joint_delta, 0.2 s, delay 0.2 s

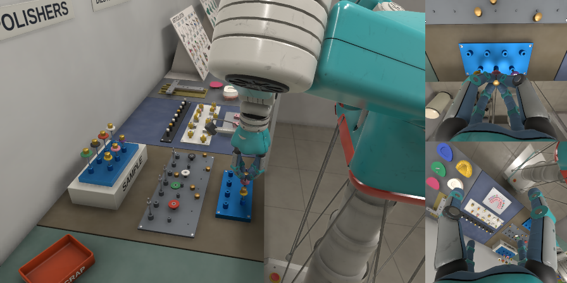R joints 113 73 -75 115 123 -97 -21, 354 -223 1182, 0 0 -100, 0 100 0, 126, tips 0 -73 123, 72 0 123, 0 72 123, -72 0 123. L joints 103 53 -106 129 -89 59 53, 334 162 926, 1 0 -100, 77 -63 1, 8, tips 0 11 123, 11 0 123, 0 -10 123, -11 0 123. Torso joints 453. Camera 293 676 1341, 20 -81 -55, -96 -26 4

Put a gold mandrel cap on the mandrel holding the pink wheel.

L489493495497484495508492t500496498i495501498m500505497r505501498
